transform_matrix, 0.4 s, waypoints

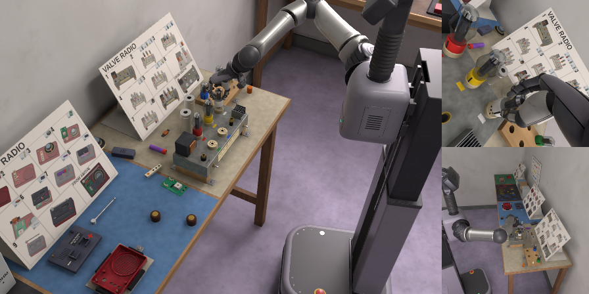R 530 -138 154, -1 0 -100, 99 -11 -1, 20, tips 13 23 104, 21 54 105, 5 56 105, -9 36 47. Base. Camera 311 1227 1289, 11 -70 -71, -99 -16 1
matrix: 0.111 0.994 -0.009 0.530 0.994 -0.111 0.002 -0.138 0.001 -0.009 -1.000 0.154; gripper: 0.020; thumb: 0.013 0.023 0.104; index: 0.021 0.054 0.105; middle: 0.005 0.056 0.105; ring: -0.009 0.036 0.047
base: 0.000 0.000 0.000

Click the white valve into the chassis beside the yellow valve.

matrix: 0.114 0.993 -0.008 0.531 0.993 -0.114 0.002 -0.138 0.001 -0.008 -1.000 0.138; gripper: 0.005; thumb: 0.015 0.044 0.097; index: 0.019 0.043 0.101; middle: 0.005 0.045 0.101
